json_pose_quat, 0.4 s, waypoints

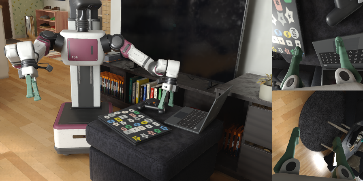R 662 -164 616, 46 19 -87, 88 -1 47, 100. L 458 459 484, 13 -14 -98, -73 65 -19, 100. Camera 1787 134 1047, -93 11 -34, 11 99 4
{"right": {"position": [0.662, -0.164, 0.616], "rotation": [0.105, 0.670, 0.696, 0.235], "gripper": 0.100}, "left": {"position": [0.458, 0.459, 0.484], "rotation": [0.032, -0.406, 0.909, -0.091], "gripper": 0.100}}

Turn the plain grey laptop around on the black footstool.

{"right": {"position": [0.663, -0.164, 0.615], "rotation": [0.105, 0.670, 0.696, 0.234]}, "left": {"position": [0.453, 0.480, 0.456], "rotation": [-0.043, -0.560, 0.826, -0.036]}}
